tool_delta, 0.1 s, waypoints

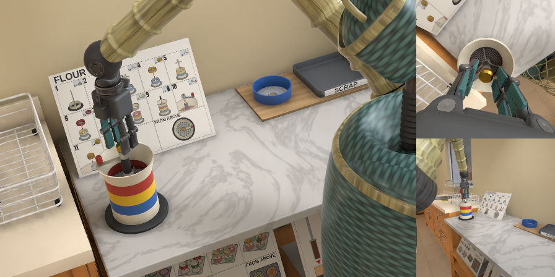R -321 974 1375, -1 100 1, 81 1 -59, 40. Camera 1208, -6 58 81, 99 11 0

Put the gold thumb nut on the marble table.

R500500500500501550500
